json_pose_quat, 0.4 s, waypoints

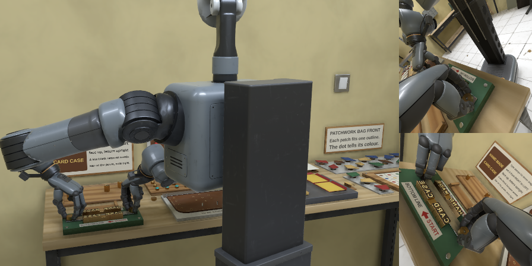R 445 84 42, 3 1 -100, 99 17 3, 16, tips 17 29 123, 25 61 124, 6 61 125, -13 42 57. L 495 276 41, 0 -3 -100, 65 76 -3, 16, tips 18 -28 123, 25 -61 125, 6 -60 125, -14 -42 57. Base. Camera -795 635 578, 82 -54 -21, -55 -83 0
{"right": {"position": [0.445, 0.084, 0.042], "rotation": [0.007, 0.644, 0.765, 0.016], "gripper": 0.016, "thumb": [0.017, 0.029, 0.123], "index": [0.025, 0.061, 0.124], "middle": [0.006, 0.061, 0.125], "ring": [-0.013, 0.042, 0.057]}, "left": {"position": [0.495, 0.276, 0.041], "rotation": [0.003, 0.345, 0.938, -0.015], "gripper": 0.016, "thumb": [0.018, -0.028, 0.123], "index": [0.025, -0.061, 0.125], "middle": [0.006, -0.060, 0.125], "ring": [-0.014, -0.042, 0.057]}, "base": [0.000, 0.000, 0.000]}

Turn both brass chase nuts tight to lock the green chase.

{"right": {"position": [0.446, 0.085, 0.043], "rotation": [0.013, 0.873, 0.487, 0.010], "gripper": 0.001, "thumb": [0.019, 0.047, 0.117], "index": [0.024, 0.050, 0.120], "middle": [0.006, 0.050, 0.120], "ring": [-0.013, 0.043, 0.057]}, "left": {"position": [0.496, 0.279, 0.042], "rotation": [-0.006, 0.652, 0.758, -0.004], "gripper": 0.001, "thumb": [0.018, -0.047, 0.117], "index": [0.024, -0.049, 0.121], "middle": [0.006, -0.048, 0.120], "ring": [-0.013, -0.042, 0.057]}}
